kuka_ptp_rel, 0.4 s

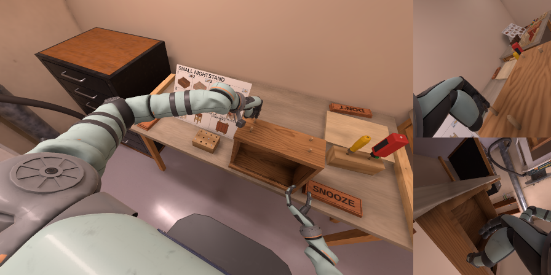R joints 0 23 -29 71 -18 57 -92, 428 -174 820, 96 2 28, -3 100 2, 42, tips 13 12 105, 17 67 106, 3 67 106. L joints 52 48 -53 105 51 -54 59, 544 76 1007, 24 -25 -94, -83 45 -33, 0, tips 18 -37 67, 15 -40 105, 5 -37 62. Torso joints 318. Base. Head 27 50. Camera 89 35 1440, 53 29 -80, 45 -89 -3

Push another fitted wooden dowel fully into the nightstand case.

R: PTP_REL {A1 0.22, A2 -0.05, A3 -0.02, A4 -0.28, A5 0.02, A6 -0.01, A7 0.09}
R: GRIP(42.4)
L: PTP_REL {A1 -1.73, A2 -1.27, A3 -0.55, A4 -1.86, A5 -2.51, A6 2.24, A7 -1.11}
